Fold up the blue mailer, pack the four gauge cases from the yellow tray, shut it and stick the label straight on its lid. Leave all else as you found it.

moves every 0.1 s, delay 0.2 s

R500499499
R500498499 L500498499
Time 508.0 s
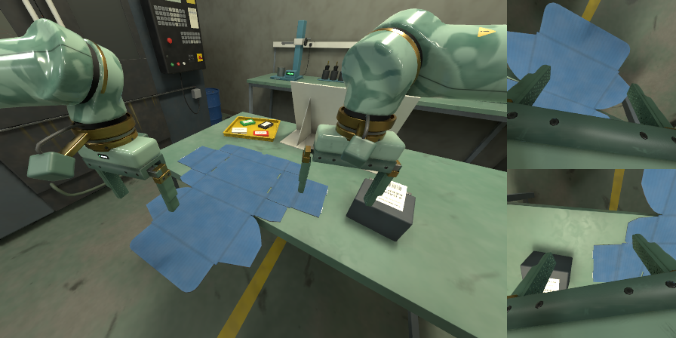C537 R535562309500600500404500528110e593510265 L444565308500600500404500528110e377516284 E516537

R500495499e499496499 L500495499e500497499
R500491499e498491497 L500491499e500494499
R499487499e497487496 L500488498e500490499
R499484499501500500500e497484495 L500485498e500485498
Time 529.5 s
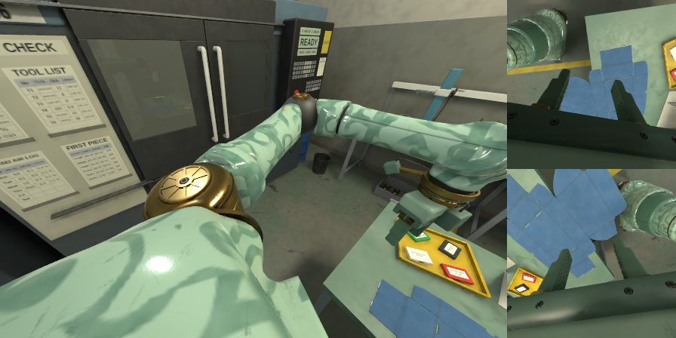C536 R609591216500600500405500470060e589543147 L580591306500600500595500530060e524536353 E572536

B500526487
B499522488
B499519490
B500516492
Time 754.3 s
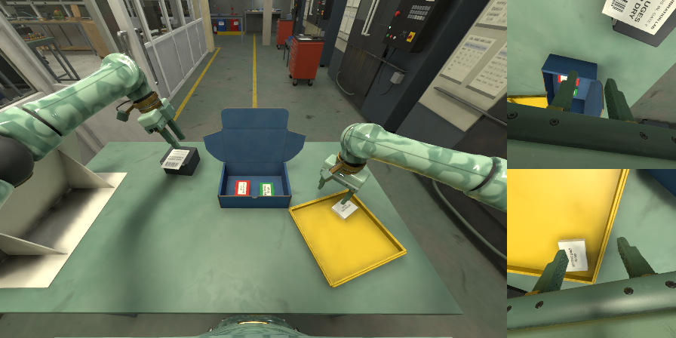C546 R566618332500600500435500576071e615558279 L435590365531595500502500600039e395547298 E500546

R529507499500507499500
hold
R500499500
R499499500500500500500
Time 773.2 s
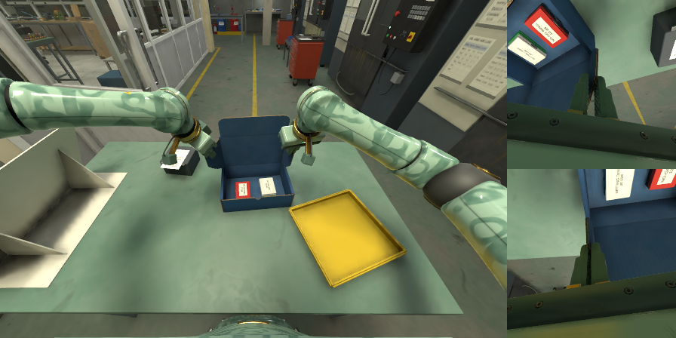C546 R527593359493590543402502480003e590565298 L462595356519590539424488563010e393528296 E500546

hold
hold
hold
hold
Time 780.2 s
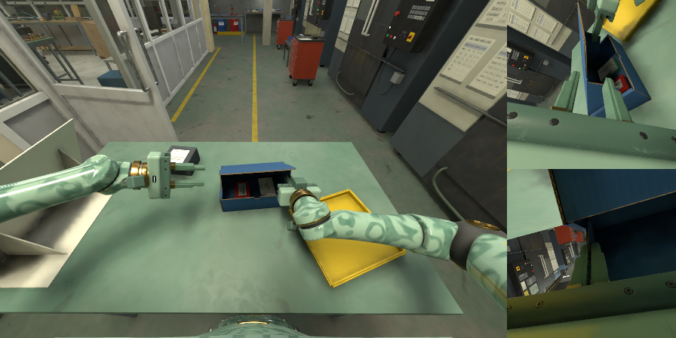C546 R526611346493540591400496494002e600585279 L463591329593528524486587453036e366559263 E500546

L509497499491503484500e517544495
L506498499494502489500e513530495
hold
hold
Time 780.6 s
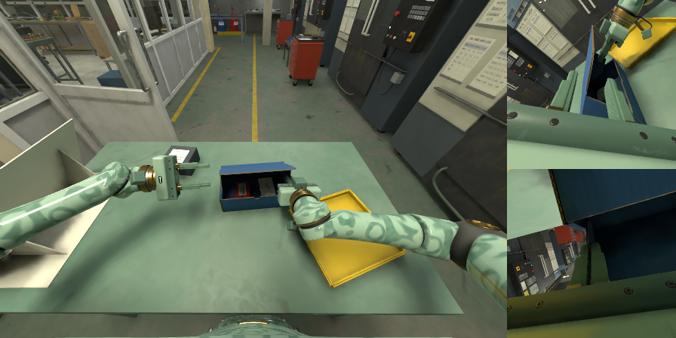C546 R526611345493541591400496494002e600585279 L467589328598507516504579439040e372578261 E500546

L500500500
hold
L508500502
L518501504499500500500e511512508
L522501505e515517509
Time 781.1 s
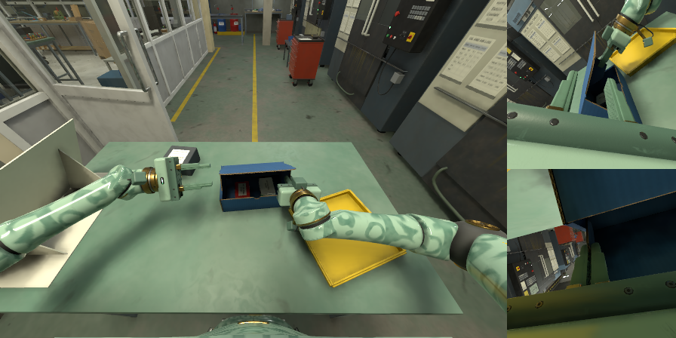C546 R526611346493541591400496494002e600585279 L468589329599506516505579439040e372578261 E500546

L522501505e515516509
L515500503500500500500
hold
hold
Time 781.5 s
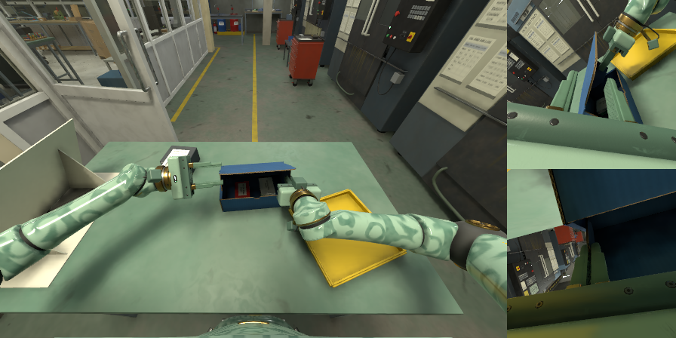C546 R526611345493540591400496494002e600585279 L477590331599506515505578438040e379585265 E500546

L499499500500500500493
hold
L500500500500500500493
hold
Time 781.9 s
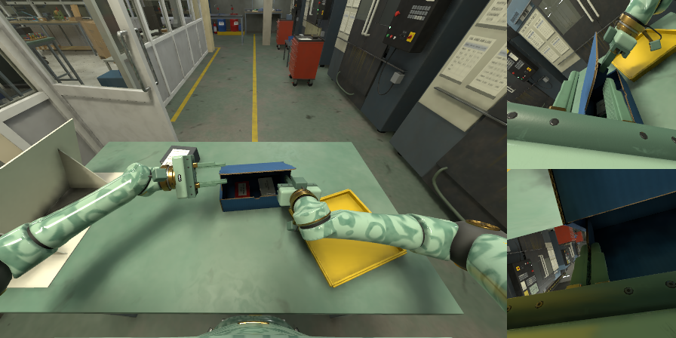C546 R526611346493540591400496494002e600585279 L478590331599506515505578438033e379585266 E500546

L500500499500500500493
hold
L500500500500500500493
hold
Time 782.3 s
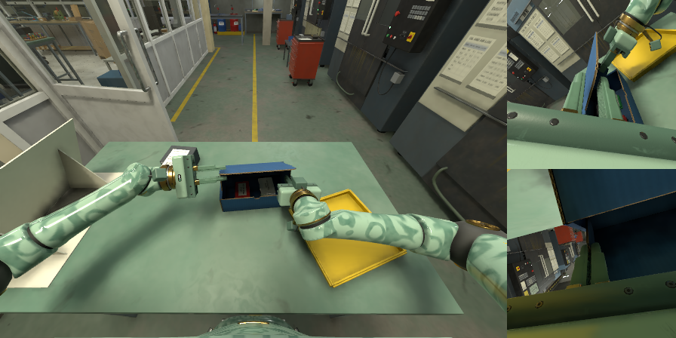C546 R526611345493540591400496494002e600585279 L478590331599506515505578438019e379585266 E500546

L500499500500500500496
hold
L500500500500500500497
hold
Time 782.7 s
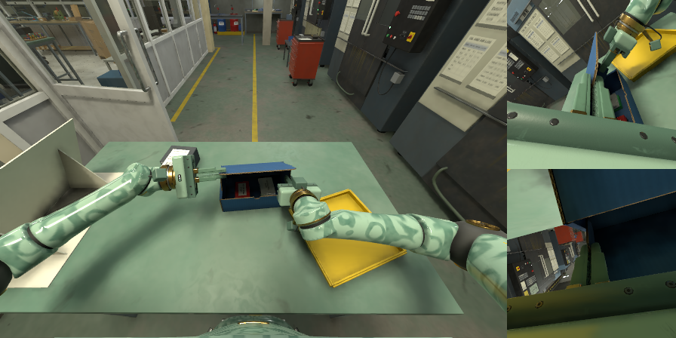C546 R526611345493541591400496494002e600585279 L478590331599506515505578438005e379585266 E500546

hold
hold
R499500500500500500520 L499500499
R499499498 L499501499501500499500e502505497
R499492486 Le503506497
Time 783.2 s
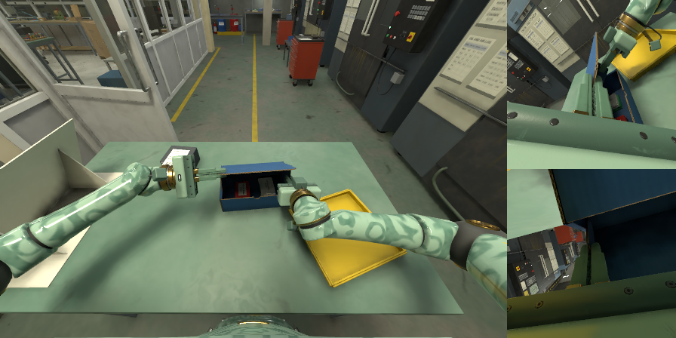C546 R526611346493540591400496494002e600585279 L478590331599506515505578438002e379585266 E500546

R502485476499500499500
R513487482498496494500 L499500500500500500500
R524492494497490489505 L500500500501500500500
R529491500496488487500 L500502498508500501500e505511493
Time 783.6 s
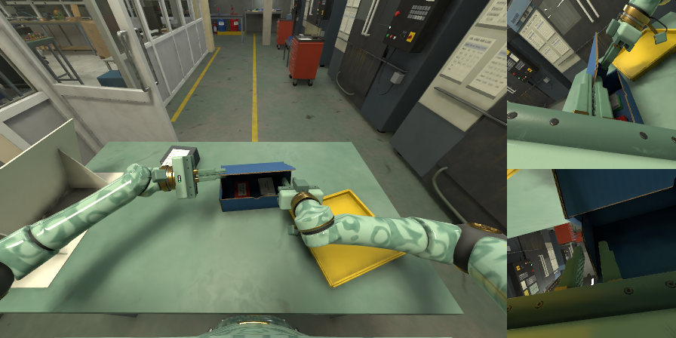C546 R526607339493542591400498493022e603584277 L478590331599505515505579439002e380586265 E500546

R527487501495488487500 L500505497515500501500
R519480502495487487500 L500507496517499501500
R513474504495487487505 L500507497518499502500
R507471505495488486500 L500506497519500502500
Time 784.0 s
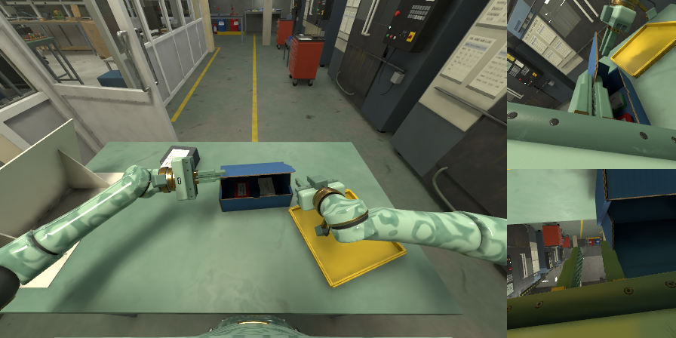C546 R538603338486549586404516475027e617569273 L477591330599504516504587451002e382591262 E500546

R501470505495488486500e504468508 L500506498519500502500
R496470504495488487500 L500507498519500502500
R491472502495488487505 L500507499519499501500
R483478499495487486500 L500507499519499501500
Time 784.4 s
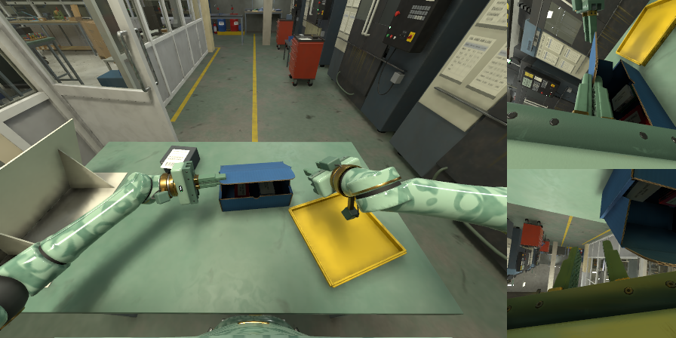C546 R540590340481559579416532456032e619555275 L478595329599503516501597476002e385596258 E500546

R476485497496487486500 L500507500519499502500
R472493495496488487500 L500507501520500502500
R471499494495488487505 L500507501519500502500
R471502493495488487500 L500506501519499502500
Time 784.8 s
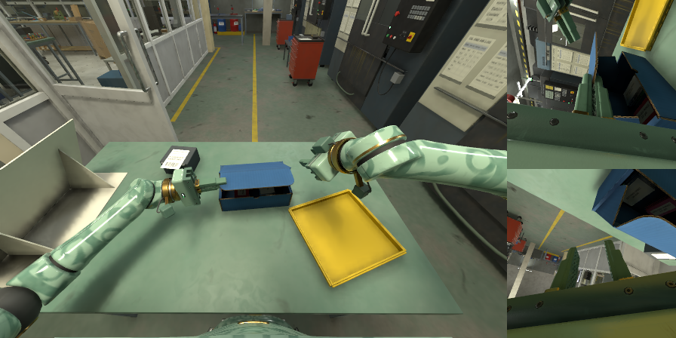C546 R534582340480567571432543441037e614549282 L478597328599500517500600501002e388600256 E500546

R471503492495488487500 L500506501519499502500
R470503492495488487500 L500506502518499501500
R470503493496488487505 L500507502519499501500
R471504493496487487500 L500506503519499502500
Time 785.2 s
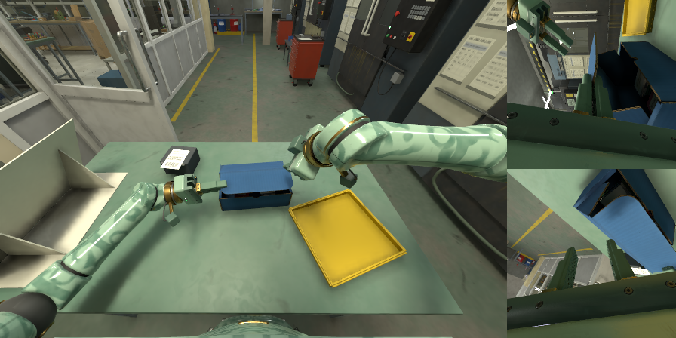C546 R519583337482577561456550425042e599543296 L477601329599497516497595532002e394605254 E500546

R471505493495487487500 L500506504518499502500
R470506494495488487500 L500505504519500502500
R470506494496488487505 L500506504519500502500
R471506495496487487500 L500505505519499502500
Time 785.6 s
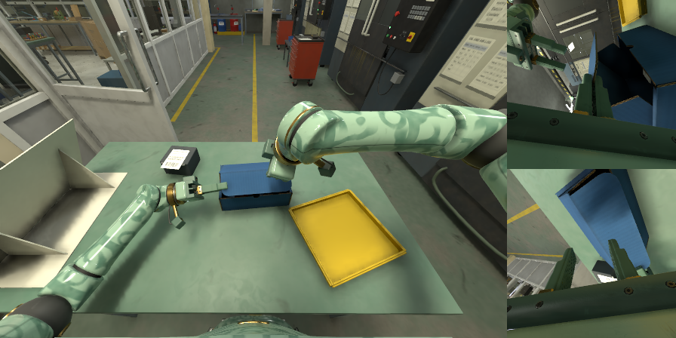C546 R506585334488584552482550415047e583539304 L477604330599495515495582557002e399608254 E500546

R473507495496488488500 L500504505518499501500
R484504497497493492500 L500504505518499501500
R495501499 L500503505516499501500
L501500501503499500500
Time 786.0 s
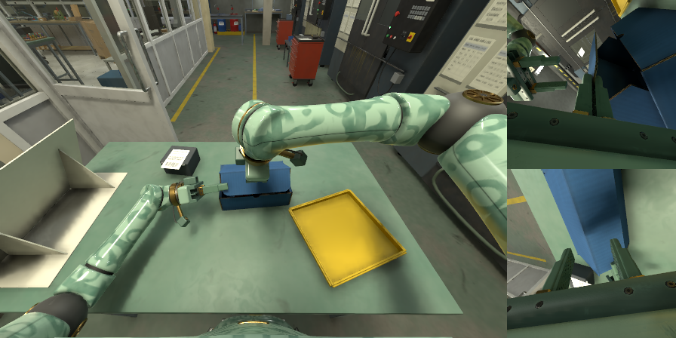C546 R494588332496589545507546411052e568537307 L477606332599493513494563578002e405610255 E500546

L501497497489500499500
R500499499 L501496494483500498500
R500500500 L500495494483500498500
R500507504 L500494494483501498500
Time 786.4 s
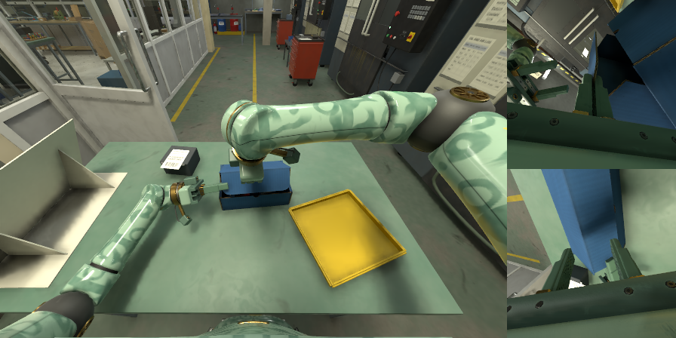C546 R494588332496589545508545411052e568537307 L477606333599493514493564576002e403610254 E500546

R499514507 L500494495484501498500
R499516509 L500496496490501499500
R499516509
R499516509
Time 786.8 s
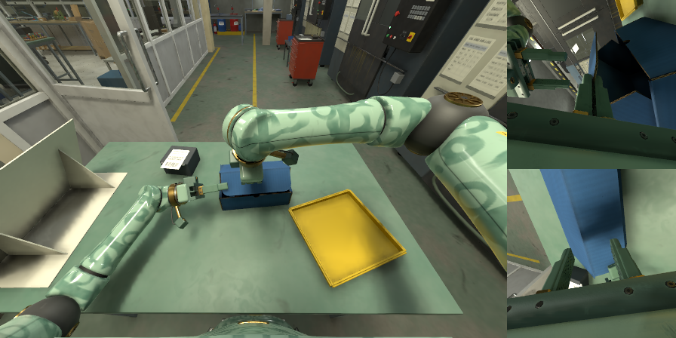C546 R493592334496589545508545411052e568541308 L477604331599495516495581558002e399608253 E500546

R499515508
R500509505
hold
hold
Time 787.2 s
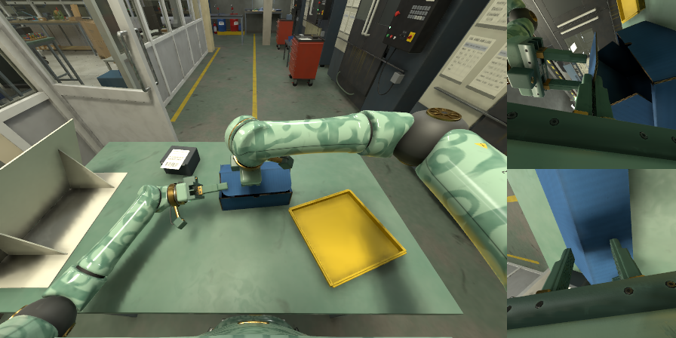C546 R493599338497589545507545411052e567546308 L477604330599495516495582557002e399608253 E500546

hold
hold
L500499499500500500514
hold
hold
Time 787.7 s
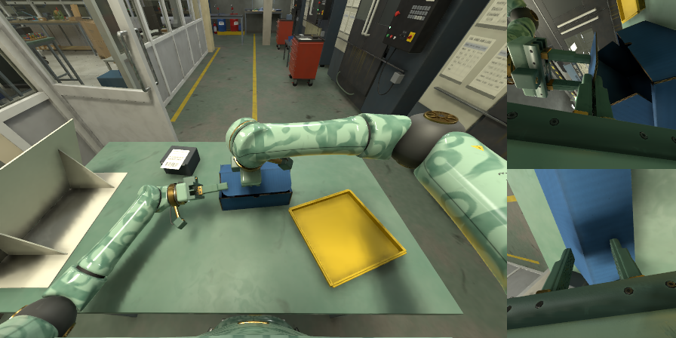C546 R493599339496589545508545411052e567546308 L478604330599495516495582557007e399608253 E500546

L500500500
L497500500
L481501497
L464503495500500501500
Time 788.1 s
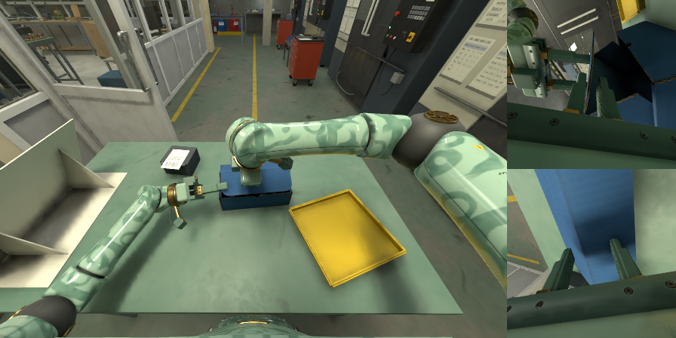C546 R493599339496589545507545411052e567546308 L477604330599495516495582557016e399608253 E500546

L459506504498498506497
L463510516495495511500
L473511528494494514500
L483510536494494515496
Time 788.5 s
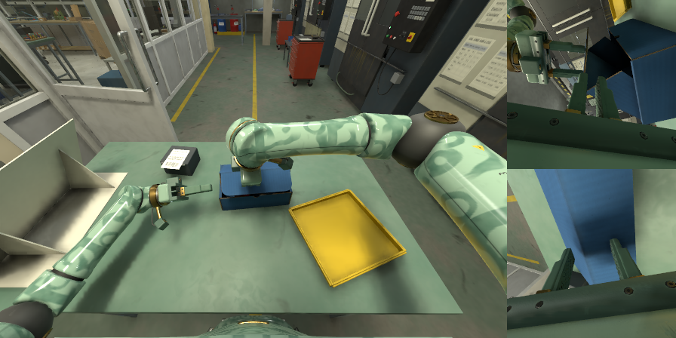C546 R493599339496589545508545411052e567546308 L461606333598504519486583554013e390603252 E500546

L491508542494494515500
L495507543494494514500
L497506543494493514500
L499506543494493515500
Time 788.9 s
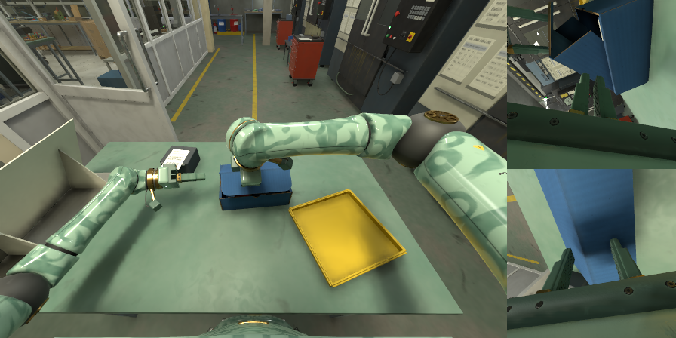C546 R493599338496589545508545411053e567546308 L456611350593527526463582544008e389596265 E500546

L501507544494494515500
L505508543494494515503
L515510536494493515503
L526513528494493515496
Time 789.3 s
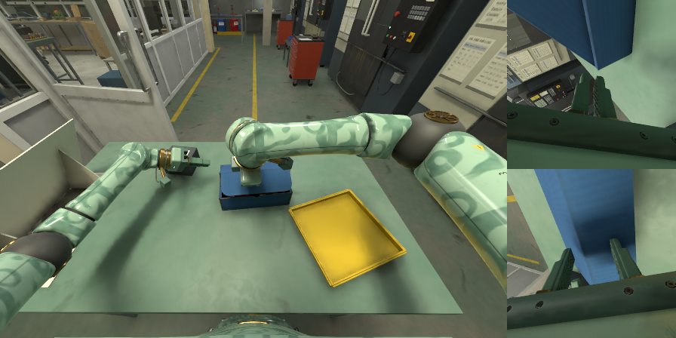C546 R493599338496589545508545411053e567546308 L456614369582549531443575533011e396588281 E500546

L536514518494493515500
L539513510494494514497
L525508503497496509500
L509503500
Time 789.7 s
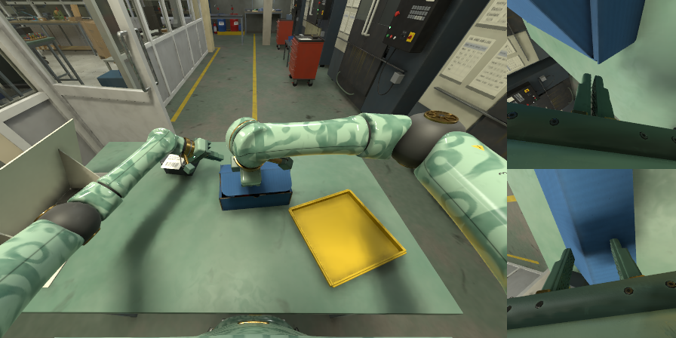C546 R493599338496589545508545411053e567546308 L467619378568566533427565521000e404584290 E500546

hold
hold
R499502502502500500500 L506502498
R498503504503499500500 L512505496
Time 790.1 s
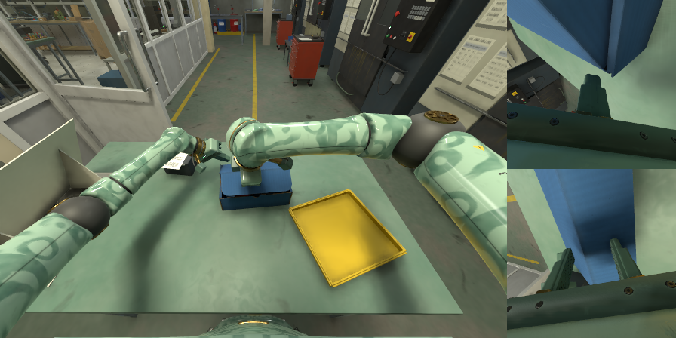C546 R493599339496589545508545411053e567546308 L471621378563570534423561518000e409582293 E500546

L515507496
R499501502502500501500 L514506496
R499502503506500501500 L508503497499499500500
R500504504509500501500
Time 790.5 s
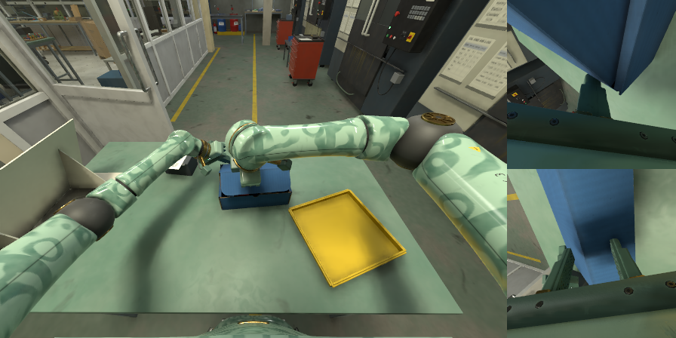C546 R493599340496588547508547412053e567547308 L476623377563570534423561518000e410584293 E500546

R500505506 L501500499500500500500
R500507508499500500500
R499508509494500499500
R499508510491500499500
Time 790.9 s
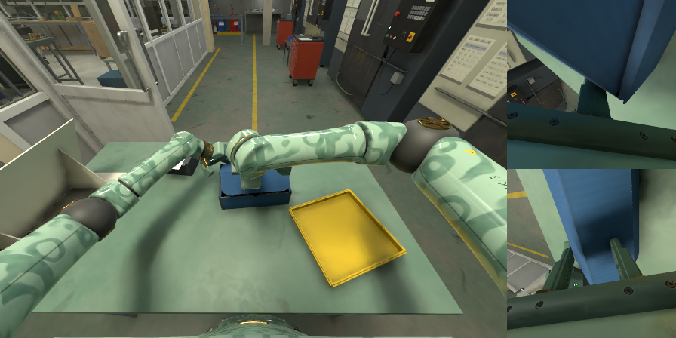C546 R493601341495584553508554416053e567548308 L477623377563570534423561518000e411584293 E500546

R499508510489500499500
R500508509489500499500
R500507508491500499500
R500506506494500500500
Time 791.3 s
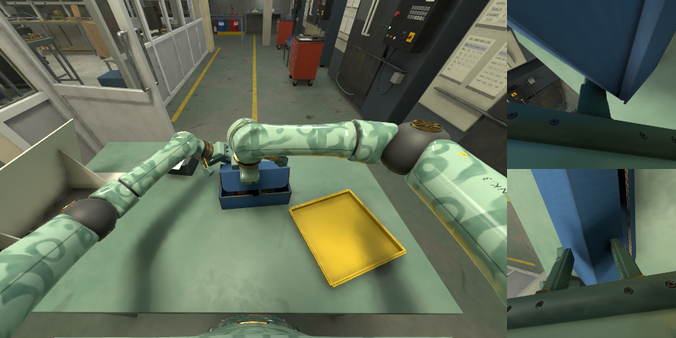C546 R492605345496592540508540409053e565550308 L477623377563570534423561518000e411584293 E500546

R500508502502500500500
R501510499509500500500
R501510497512500501500
R501510496512500502497
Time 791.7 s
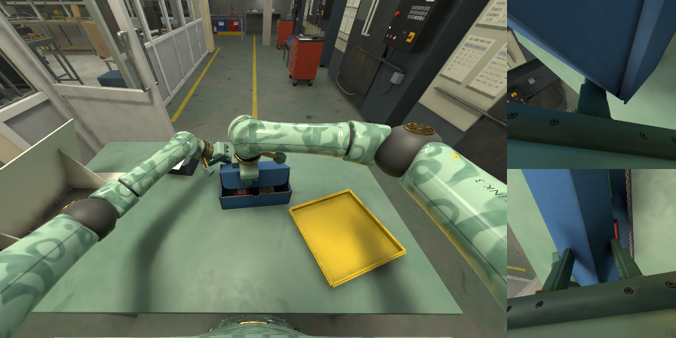C546 R492608346497593536509536407053e563551308 L478623377563570534423561518000e411584293 E500546

R501510495512500501508
R501508494512500501500
R500505496508500501490
R500502498503500500509
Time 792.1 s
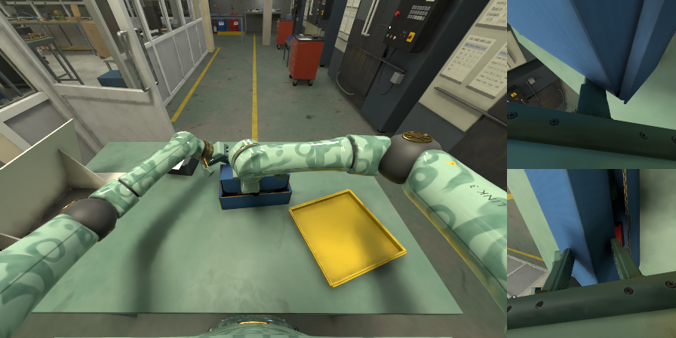C546 R492612344495584555508555417053e566556307 L478623376563570534423561518000e411584293 E500546

hold
hold
hold
hold
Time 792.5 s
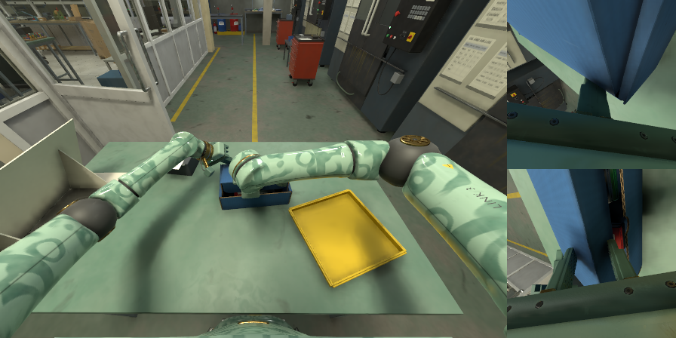C546 R492612344495582557508557418045e566557307 L478624376563570534423561517000e411584293 E500546

hold
hold
hold
R500501496495500500506
